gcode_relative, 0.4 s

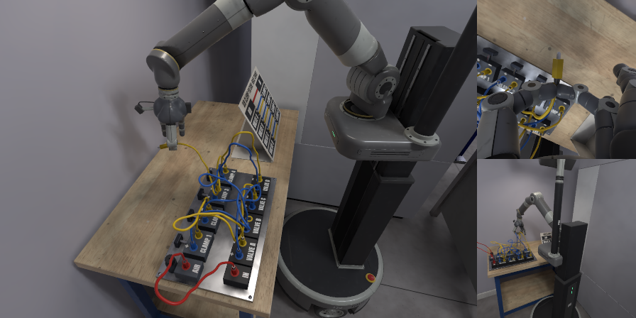R 703 120 221, 9 11 -99, 25 -96 -9, 0, tips 0 -11 158, 30 95 176, 0 7 160, -30 94 176. Base. Camera 430 793 747, 6 -76 -65, -100 -6 -2

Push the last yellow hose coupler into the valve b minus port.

G91 G1 X-13.4 Y72.7 Z29.8 A-0.5 B1.4 C23.8 S0.0
